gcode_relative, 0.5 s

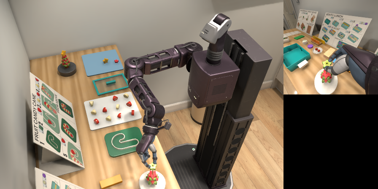R 420 293 1024, -19 55 -81, 94 33 0, 7, tips 13 26 104, 13 53 105, 6 38 53, -8 35 48, -18 34 43. Base. Camera 619 842 1968, -20 -69 -70, -96 28 0

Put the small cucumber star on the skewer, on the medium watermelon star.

G91 G1 X-0.3 Y0.1 Z-5.4 A-0.3 B0.2 C0.2 S0.0
